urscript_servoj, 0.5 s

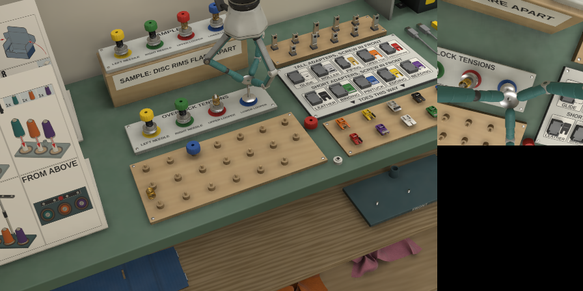R joints 43 120 -86 84 -59 55 -38, 168 -747 33, 0 -1 -100, -99 11 0, 22, tips 0 -17 167, 15 9 166, -15 9 167. Torso joints 350. Base. Camera 368 112 732, -10 -71 -70, -97 22 -9
servoj([0.7579, 2.0904, -1.5003, 1.4657, -1.0273, 0.9641, -0.6704])
rq_move(223)
set_thumb([0.000, -0.017, 0.167])
set_index([0.015, 0.009, 0.166])
set_middle([-0.015, 0.009, 0.167])
set_torso([0.350])
set_base([0.000, 0.000, 0.0000])

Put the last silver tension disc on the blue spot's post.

servoj([0.7550, 2.0889, -1.4944, 1.4728, -1.0242, 0.9682, -0.6542])
rq_move(245)
set_thumb([0.000, -0.014, 0.166])
set_index([0.013, 0.007, 0.165])
set_middle([-0.014, 0.007, 0.166])
set_base([0.000, 0.000, 0.0003])
